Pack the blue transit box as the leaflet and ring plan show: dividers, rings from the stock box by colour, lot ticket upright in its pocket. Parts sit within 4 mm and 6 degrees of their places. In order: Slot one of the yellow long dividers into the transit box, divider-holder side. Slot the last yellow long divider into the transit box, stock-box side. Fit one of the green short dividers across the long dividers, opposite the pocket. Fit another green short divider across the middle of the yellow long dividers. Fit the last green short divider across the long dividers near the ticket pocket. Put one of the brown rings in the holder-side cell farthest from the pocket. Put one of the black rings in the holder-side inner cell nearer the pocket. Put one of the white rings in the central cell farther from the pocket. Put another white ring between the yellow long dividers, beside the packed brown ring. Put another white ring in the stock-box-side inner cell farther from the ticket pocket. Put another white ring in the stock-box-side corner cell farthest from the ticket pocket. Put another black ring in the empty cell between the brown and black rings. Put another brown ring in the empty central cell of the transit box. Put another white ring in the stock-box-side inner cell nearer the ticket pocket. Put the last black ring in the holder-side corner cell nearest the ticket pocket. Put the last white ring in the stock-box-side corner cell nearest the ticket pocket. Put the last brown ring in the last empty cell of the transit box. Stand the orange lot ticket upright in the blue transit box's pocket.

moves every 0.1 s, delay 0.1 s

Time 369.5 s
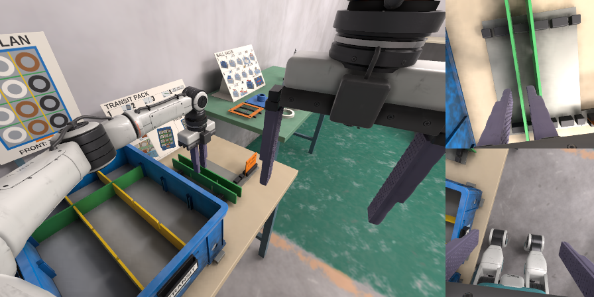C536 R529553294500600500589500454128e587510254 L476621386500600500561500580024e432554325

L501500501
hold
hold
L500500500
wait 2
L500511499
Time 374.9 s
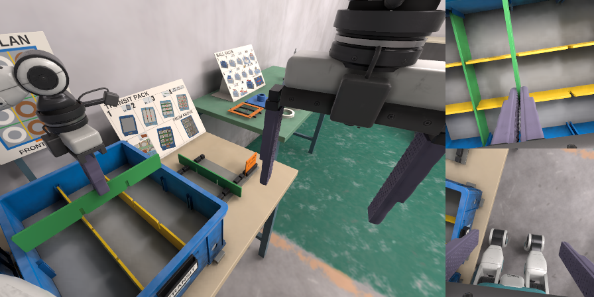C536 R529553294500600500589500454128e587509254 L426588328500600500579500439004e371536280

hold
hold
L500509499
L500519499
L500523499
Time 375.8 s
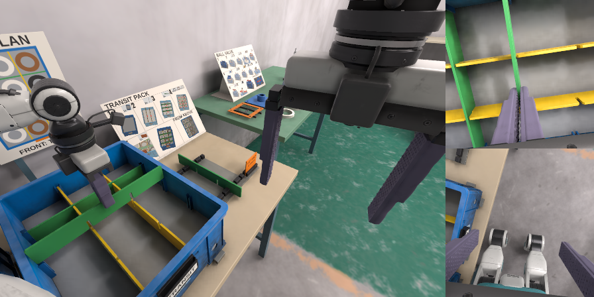C536 R529553294500600500589500454128e587509254 L426600328500600500579500439004e370536278

L500524500
L500522500
L500519500
L500511500
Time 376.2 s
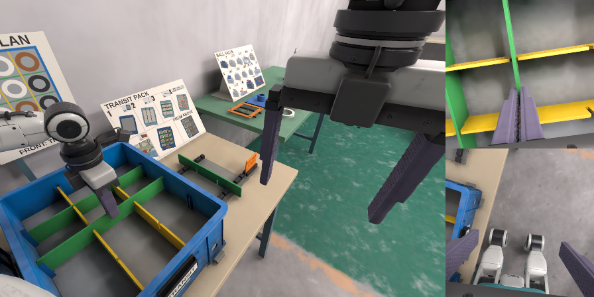C536 R529553294500600500589500454128e587509254 L426610328500600500579500439004e370536278

hold
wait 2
L500502500500500500520
hold
hold
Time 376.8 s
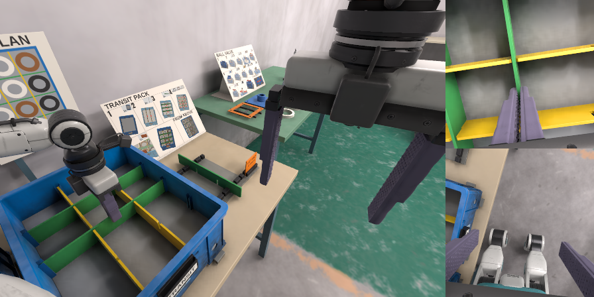C536 R529553294500600500589500454128e587509254 L426613328500600500579500439004e370536279

hold
hold
hold
L500493500
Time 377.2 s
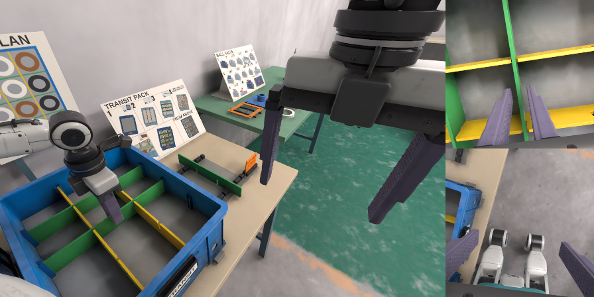C536 R529553294500600500589500454128e587509254 L426614328500600500579500439024e370536279

L501483501500501500500
L505477505500504500500
L511476512500509500500
L517476518500513500500
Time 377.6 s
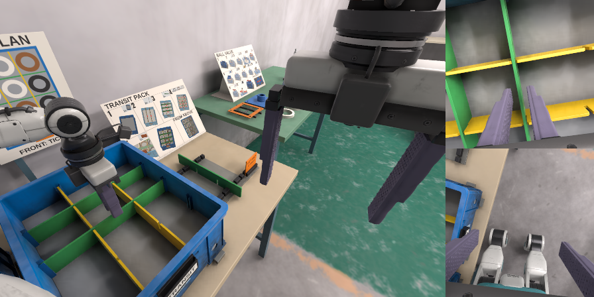C536 R529553294500600500589500454128e587509254 L427606330500600500577500436024e370536279

L522477523500516501500
L524479525500518501500
L524482526500518500500
L524486525500518500500
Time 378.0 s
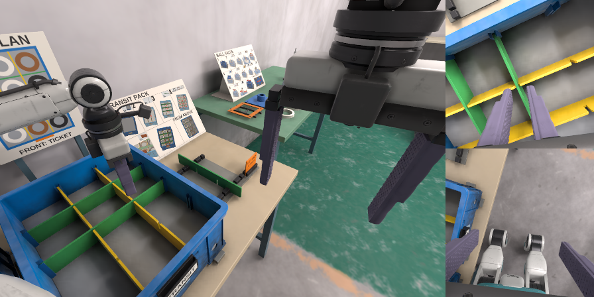C536 R529553294500600500589500454128e587509254 L437596340500600500558500419024e377539292

L524490525500518500500e524502529
L524494526500518500500
L524497526501518500500
L524500525501519500500
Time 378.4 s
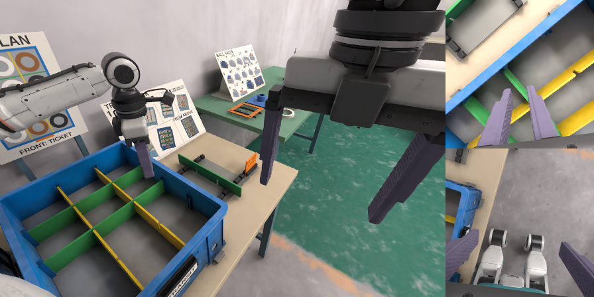C536 R529553294500600500589500454128e587509254 L446593349500600499537499407024e388541305

L524500525501519500500
L524502526501518500500
L524505526501518500500
L524509526500518500500
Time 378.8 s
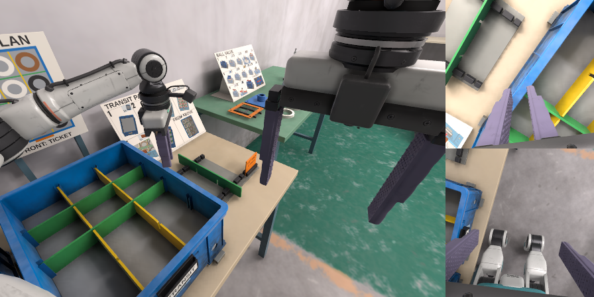C536 R529553294500600500589500454128e587509254 L458593362499600499506499400024e400543315

L524513526501518500500
L524519525501518500500
L523524525501518500500e529505510
L523528526501519499500e530504509
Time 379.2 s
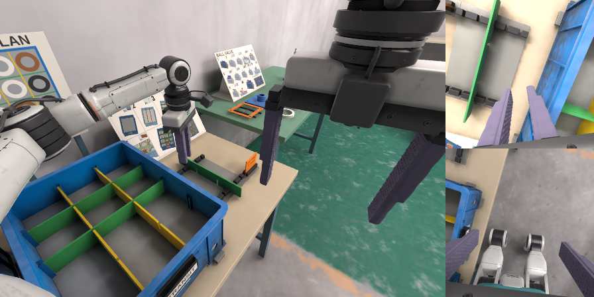C536 R529553294500600500589500454128e587509254 L468600373499600499478499402024e414545321

L524531526501519499500
L524533526501518500500
L523534525501517500500
L519530522501515500500
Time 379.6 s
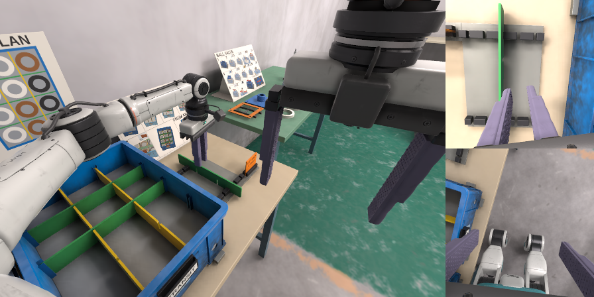C536 R529553294500600500589500454128e587509254 L478613384499600499452498412024e431547325

L514522517502511500500
L509513511502507500500
hold
L501501502
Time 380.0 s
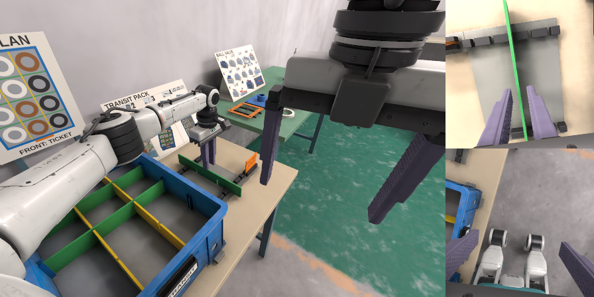C536 R529553294500600500589500454128e587509254 L484622390499600499439499421024e447550326

hold
hold
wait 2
L499500500
hold
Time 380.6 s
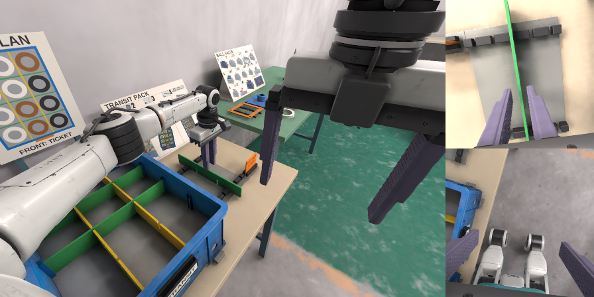C536 R529553294500600500589500454128e587510254 L484622391499600500439500421024e447550326

hold
hold
L501511500
L501521500500500499500
L500524499
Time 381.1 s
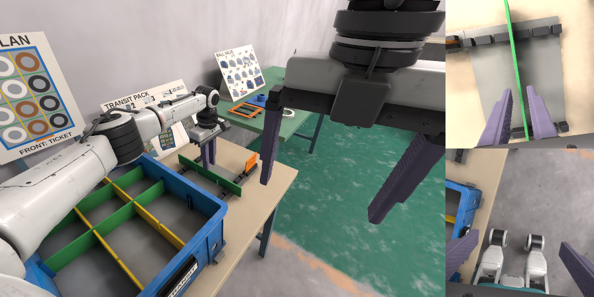C536 R529553294500600500589500454128e587510254 L484623391499600500439500421024e447551326

L500520500
L500513500
hold
hold
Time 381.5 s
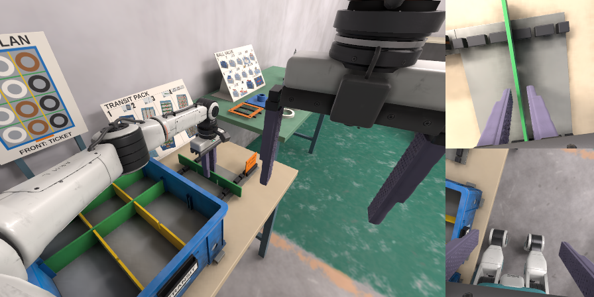C536 R529553294500600500589500454128e587509254 L484632390500600500439500421024e449555325

hold
L500500500500500500476
hold
hold
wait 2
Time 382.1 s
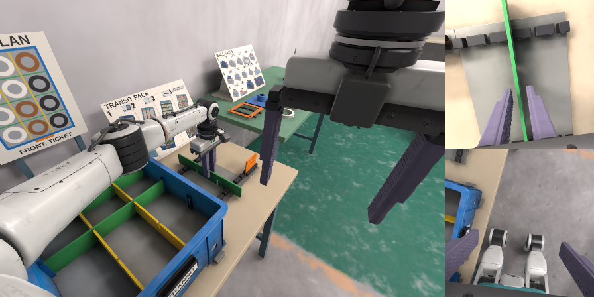C536 R529553294500600500589500454128e587509254 L484632390500600500439500421023e449555325

L500500500
hold
hold
L500493500
L500483500
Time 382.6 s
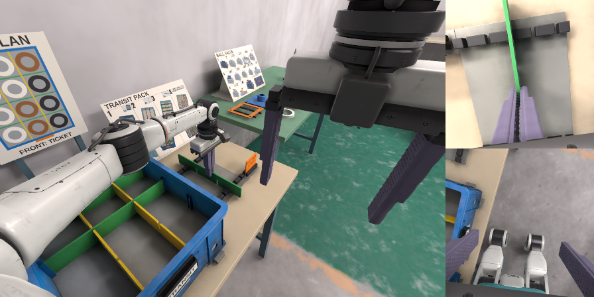C536 R529553294500600500589500454128e587509254 L484632390500600500439500421004e449555325

L498470495500497500500
L495460488500493500500
L492454483499490500500e465482501
L491452481499489500500e469480500
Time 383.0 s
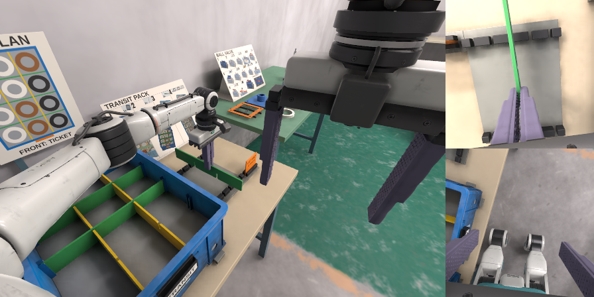C536 R529553294500600500589500454128e587510254 L483620388500600501443501418004e441551326

L491453479499488500500e473482499
L491453478498487500500
L489456475498486500500
L488461472499484500500
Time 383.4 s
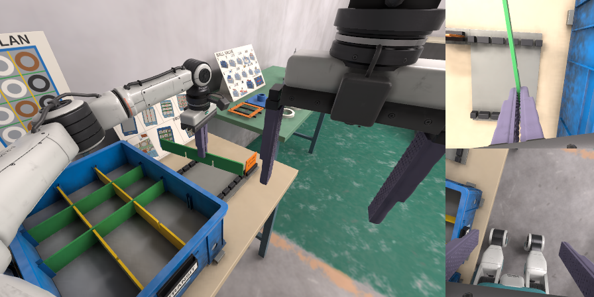C536 R529553294500600500589500454128e587509254 L479599380500600501459501409004e428543325

L487470470499482500500
L486480469499482500500
L486489468499482500500
L487496468498482500500
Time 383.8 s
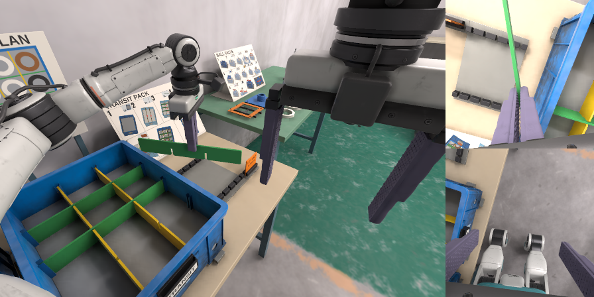C536 R529552294500600500589500454128e587509254 L474586367500600501483501401004e417540322

L487500468498482500500e476499490
L487502469499481500500
L487502469499481499500
L486502468498482499500
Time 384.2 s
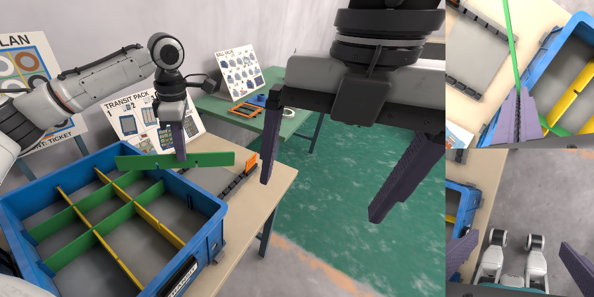C536 R529553294500600500589500454128e587509254 L468585353500600501511501401004e406540318

L487502468498482500500
L487503469499482500500
L487504469499482500500
L487504468499482500500
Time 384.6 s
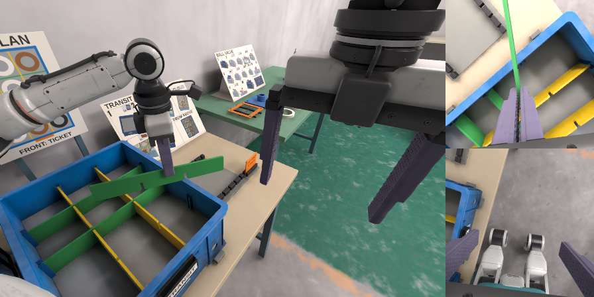C536 R529553294500600500589500454128e587509254 L462586340500600501538501407004e396541311

L487503469499482500500
L487503469499482500500
L487503470499482500500
L487503470499482500500
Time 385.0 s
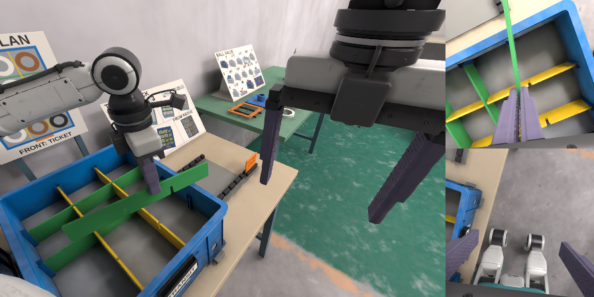C536 R529553294500600500589500454128e587509254 L457587328500600501559501419004e387540304

L489503474499485500500
L492502481499489500500
L495501489499493500500
hold
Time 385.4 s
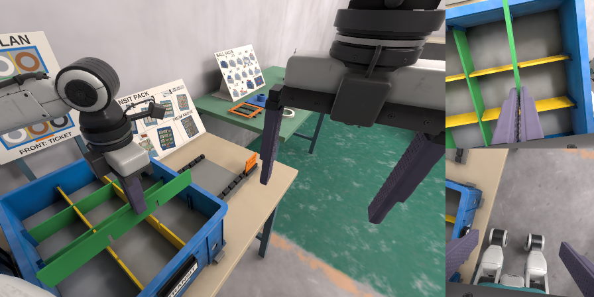C536 R529553294500600500589500454128e587509254 L452588315500600501578500437004e381539297

L500500499
L500500500
hold
L500505500
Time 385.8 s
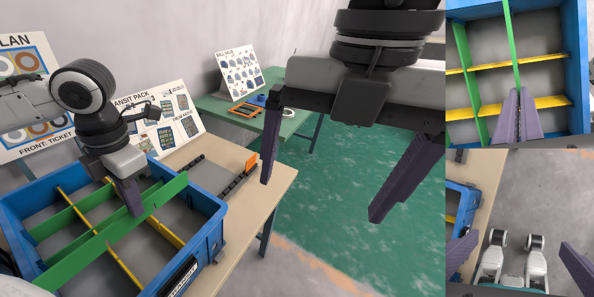C536 R529553294500600500589500454128e587509254 L451589314500600500579500439004e380539296

L500513500
L500520500
L500523500
L500524500
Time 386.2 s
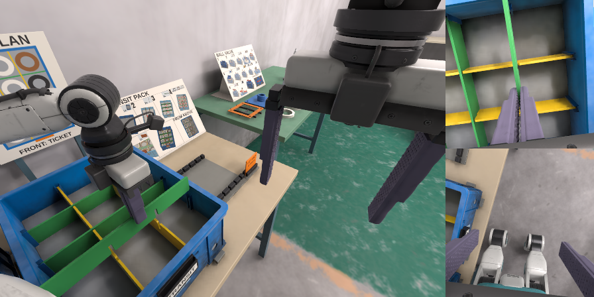C536 R529553294500600500589500454128e587509254 L451595314500600500579500439004e380540295

L500524500
L500524500
L500524500
L500522500
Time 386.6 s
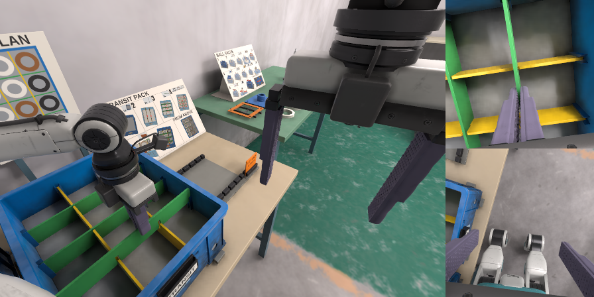C536 R529553294500600500589500454128e587509254 L451606314500600500579500439004e379541294

L500520500
L500515500
L500507500
hold
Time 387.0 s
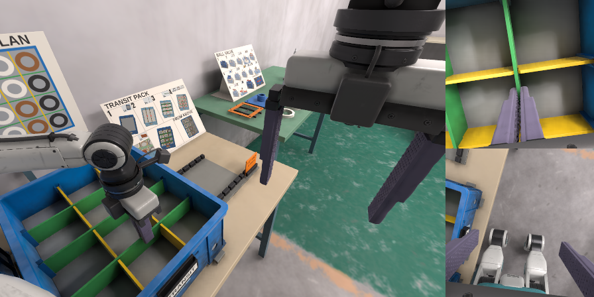C536 R529553294500600500589500454128e587509254 L451613314500600500579500439004e379542294

hold
L500502500500500500520
hold
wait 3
L500500500
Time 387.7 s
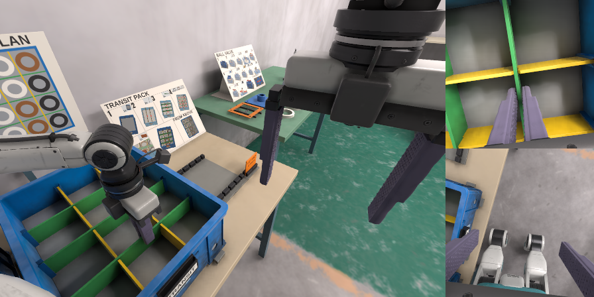C536 R529553294500600500589500454128e587509254 L451614314500600500579500439021e379542294

L500498500
L500491500
L500483500
L500473500
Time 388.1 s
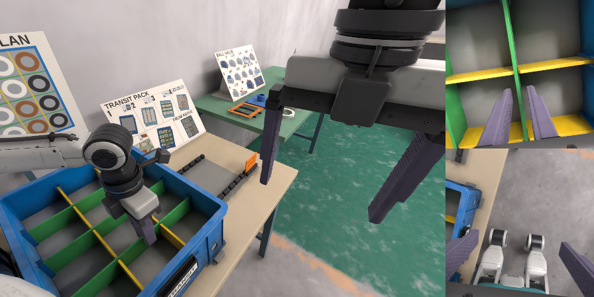C536 R529553294500600500589500454128e587509254 L451612314500600500579500439024e379542294

L500465500
L500463500
L500466500
L500473500
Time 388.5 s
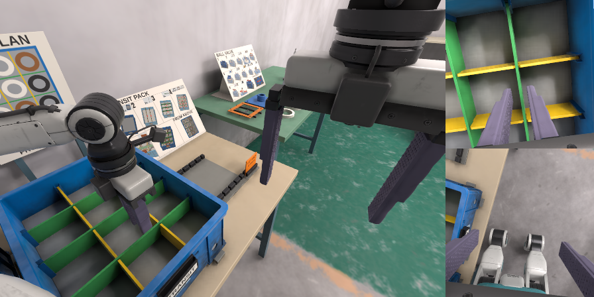C536 R529553294500600500589500454128e587509254 L451598314500600501579500439024e379540295

L500482500
L500491500
hold
hold
